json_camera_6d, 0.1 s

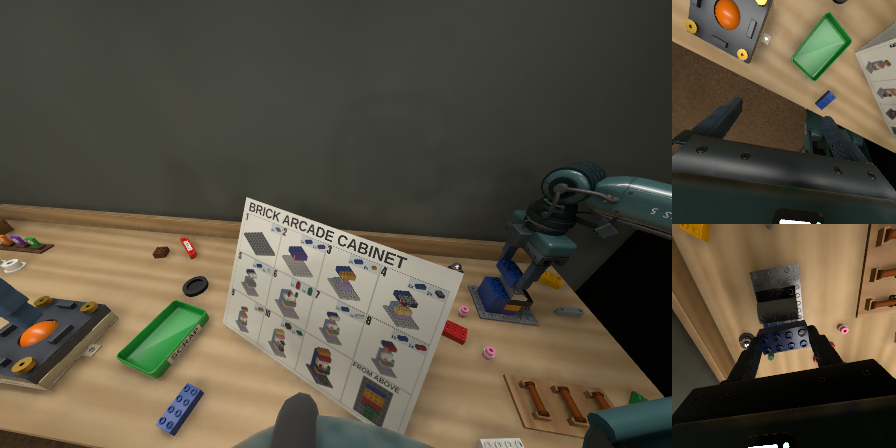R 387 100 495, 1 80 59, -7 59 -80, 62. L -435 116 269, 1 80 60, 99 -9 10, 110. Base. Camera 1355, 0 -80 -59
{"right": {"position": [0.387, 0.100, 0.495], "rotation": [0.997, 0.035, -0.067, -0.074, 0.594, -0.801], "gripper": 0.062}, "left": {"position": [-0.435, 0.116, 0.269], "rotation": [-0.138, -0.596, 0.791, 0.990, -0.089, 0.105], "gripper": 0.110}, "base": [0.000, 0.000, 0.000]}

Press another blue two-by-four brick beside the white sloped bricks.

{"right": {"position": [0.378, 0.110, 0.511], "rotation": [0.989, 0.085, -0.117, -0.145, 0.591, -0.794], "gripper": 0.052}, "left": {"position": [-0.435, 0.116, 0.269], "rotation": [-0.138, -0.596, 0.791, 0.990, -0.090, 0.105], "gripper": 0.110}, "base": [0.000, 0.000, 0.000]}
